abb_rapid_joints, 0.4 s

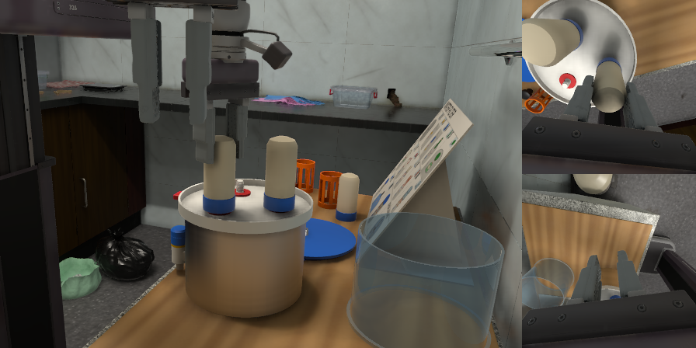R joints 26 38 23 79 0 39 -135, 469 -388 329, 0 -1 -100, -94 -33 0, 26. L joints -43 52 26 66 0 36 -165, 406 -137 236, 0 0 -100, -47 -88 0, 43. Torso joints 932. Base. Camera 636 -704 375, -28 92 -27, 95 30 4
T_ROB_R: MoveAbsJ [25.8,37.6,23.1,79.4,-0.3,39.4,-135.1], vmax, fine, tool0;
T_ROB_R: g_MoveTo 25.6;
T_ROB_L: MoveAbsJ [-43.3,52.4,26.2,65.8,-0.2,35.5,-164.9], vmax, fine, tool0;
T_ROB_L: g_MoveTo 42.7;
Set_torso [932.0];
Set_base [0.0,0.0,0.0];

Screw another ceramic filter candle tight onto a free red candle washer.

T_ROB_R: MoveAbsJ [25.7,37.2,23.3,79.8,-0.3,39.3,-135.0], vmax, fine, tool0;
T_ROB_L: MoveAbsJ [-43.3,52.7,26.6,65.9,-0.2,34.7,-166.8], vmax, fine, tool0;
T_ROB_L: g_MoveTo 57.7;
Set_base [-0.1,-0.1,0.0];
